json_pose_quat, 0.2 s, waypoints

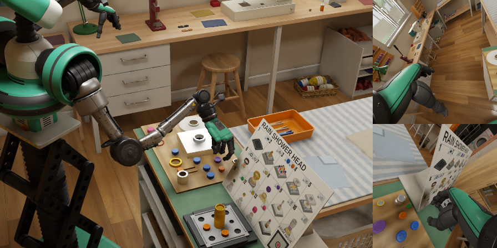R 333 -573 135, -11 1 -99, -8 -100 0, 33, tips 15 23 125, 24 70 125, 6 71 126, -10 40 66, -21 39 59. L 453 88 404, 0 0 -100, -100 0 0, 96, tips 15 12 123, 21 -106 124, 4 -106 125, -13 -107 122, -28 -104 102. Base. Camera -844 -1313 1189, 66 50 -56, 61 -80 0
{"right": {"position": [0.333, -0.573, 0.135], "rotation": [0.003, -0.998, 0.039, 0.055], "gripper": 0.033, "thumb": [0.015, 0.023, 0.125], "index": [0.024, 0.070, 0.125], "middle": [0.006, 0.071, 0.126], "ring": [-0.010, 0.040, 0.066], "little": [-0.021, 0.039, 0.059]}, "left": {"position": [0.453, 0.088, 0.404], "rotation": [0.001, -0.707, 0.707, 0.001], "gripper": 0.096, "thumb": [0.015, 0.012, 0.123], "index": [0.021, -0.106, 0.124], "middle": [0.004, -0.106, 0.125], "ring": [-0.013, -0.107, 0.122], "little": [-0.028, -0.104, 0.102]}, "base": [0.000, 0.000, 0.000]}

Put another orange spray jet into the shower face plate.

{"right": {"position": [0.373, -0.554, 0.107], "rotation": [0.005, -0.998, 0.021, 0.058]}, "left": {"rotation": [0.000, -0.707, 0.707, 0.001]}}
